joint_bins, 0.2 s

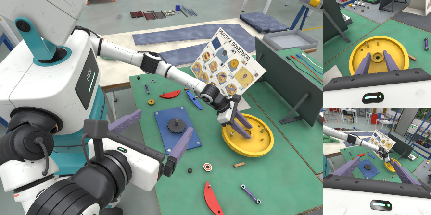R joints 31 52 24 132 -71 90 -6, 370 -204 387, 48 77 -42, 87 -49 8, 128. L joints 67 1 -70 44 -136 35 21, 764 -39 66, 71 -36 -61, -46 -89 0, 48. Torso joints 394. Base. Camera 359 -446 735, 3 65 -76, 100 -5 0

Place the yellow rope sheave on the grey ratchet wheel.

128 128 128 128 128 128 128 255 128 152 130 160 166 134 87 76 128 128 128 128
